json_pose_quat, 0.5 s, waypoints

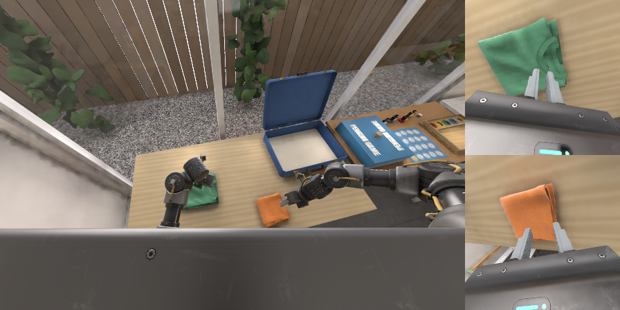R 317 -260 77, -7 33 -94, 22 -91 -34, 40. L 407 139 118, 14 3 -99, -31 -95 -7, 14. Base. Head 0 58. Camera 119 -1 840, 53 0 -85, 0 -100 0
{"right": {"position": [0.317, -0.260, 0.077], "rotation": [0.172, -0.978, -0.116, 0.013], "gripper": 0.040}, "left": {"position": [0.407, 0.139, 0.118], "rotation": [0.024, -0.985, 0.157, -0.068], "gripper": 0.014}, "base": [0.000, 0.000, 0.000], "head": [-0.001, 1.013]}

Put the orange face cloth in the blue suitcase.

{"right": {"position": [0.295, -0.166, 0.065], "rotation": [-0.031, -0.992, -0.120, -0.002]}}
